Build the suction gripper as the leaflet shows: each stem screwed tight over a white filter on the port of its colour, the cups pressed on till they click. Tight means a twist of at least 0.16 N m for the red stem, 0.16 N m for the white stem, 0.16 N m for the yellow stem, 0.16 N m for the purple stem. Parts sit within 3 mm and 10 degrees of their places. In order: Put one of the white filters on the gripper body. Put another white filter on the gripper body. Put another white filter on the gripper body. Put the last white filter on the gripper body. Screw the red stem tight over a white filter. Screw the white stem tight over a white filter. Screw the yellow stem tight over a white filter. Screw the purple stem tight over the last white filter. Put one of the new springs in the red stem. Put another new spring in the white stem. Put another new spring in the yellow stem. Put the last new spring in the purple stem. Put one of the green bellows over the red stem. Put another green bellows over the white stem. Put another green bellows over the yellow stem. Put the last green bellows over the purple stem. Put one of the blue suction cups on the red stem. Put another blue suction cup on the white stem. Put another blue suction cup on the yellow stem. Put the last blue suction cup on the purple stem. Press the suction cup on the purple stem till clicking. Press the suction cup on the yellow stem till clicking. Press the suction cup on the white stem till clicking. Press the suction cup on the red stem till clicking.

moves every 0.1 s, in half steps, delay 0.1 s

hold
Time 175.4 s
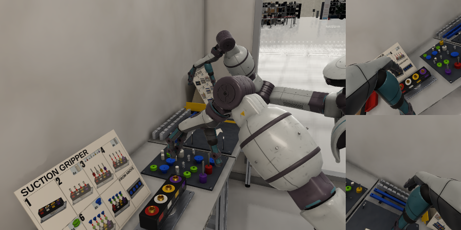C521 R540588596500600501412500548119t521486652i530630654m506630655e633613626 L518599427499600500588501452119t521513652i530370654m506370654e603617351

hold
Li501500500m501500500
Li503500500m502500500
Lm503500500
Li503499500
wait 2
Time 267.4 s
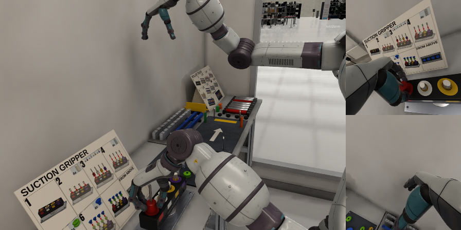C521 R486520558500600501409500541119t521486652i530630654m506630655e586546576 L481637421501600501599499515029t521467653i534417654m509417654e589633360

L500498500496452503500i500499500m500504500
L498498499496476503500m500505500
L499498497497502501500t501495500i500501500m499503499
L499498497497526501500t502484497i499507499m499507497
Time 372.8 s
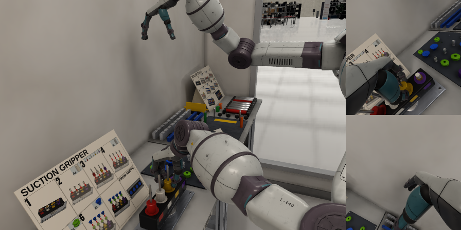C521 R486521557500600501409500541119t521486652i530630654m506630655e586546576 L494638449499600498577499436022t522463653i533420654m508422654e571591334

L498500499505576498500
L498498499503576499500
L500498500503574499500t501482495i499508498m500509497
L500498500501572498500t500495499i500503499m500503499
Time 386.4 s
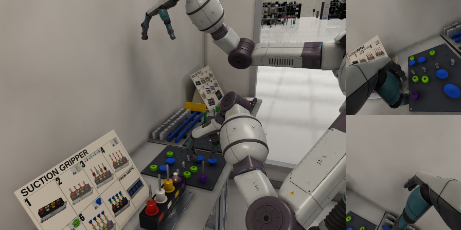C521 R486521557500600501409500541119t521486652i530630654m506630655e586546576 L529633486500600500600500492042t521473653i533411654m509411654e562621376

hold
L500506500
L500522500
L502544501
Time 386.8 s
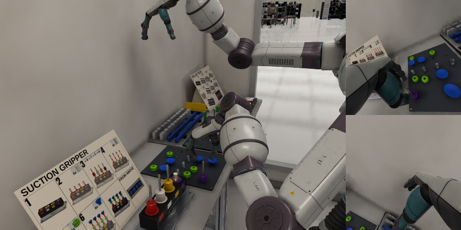C521 R486521558500600501409500541119t521486652i530630654m506630655e586546576 L529635486500600500600500492042t521473653i533411654m509411654e563621375

L503566499
L501578498e525514481
L501574498e522512482
L500562500e520510487
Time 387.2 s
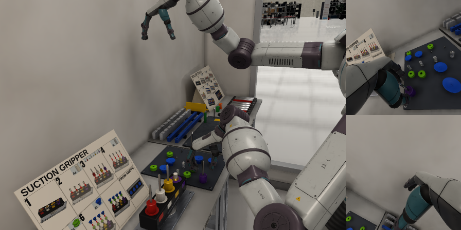C521 R486521558500600501409500541119t521486652i530630654m506630655e586546576 L530648485500600499600500492042t521473653i533411654m509411654e567624373

L500546500
L500528500
L503514499
L500504500
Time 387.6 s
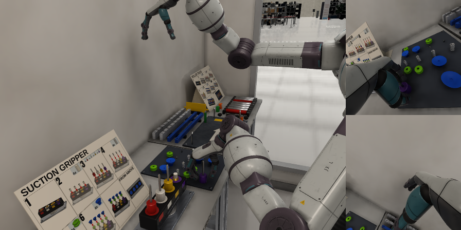C521 R486521558500600501409500541119t521486652i530630654m506630655e586546576 L530656486500600500600500492042t521473653i533411654m509411654e570626371

hold
hold
L500502500t500498500i500502500m500502500
Lt500495500i500504500m500505500
L500502500i500504500
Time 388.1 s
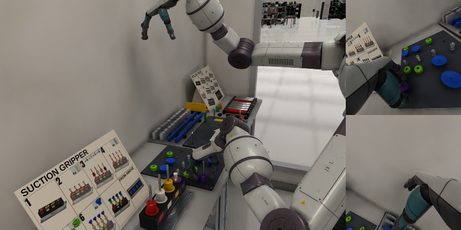C521 R486521558500600501409500541119t521486652i530630654m506630655e586546576 L530657486500600500600500492040t521472653i533412654m509411654e571626371

Lt500496500i500504500m500505500
Lt500497500i500504500m500505500
Lt500497500i500504500m500505500
Lt500497500i500504500m500505500
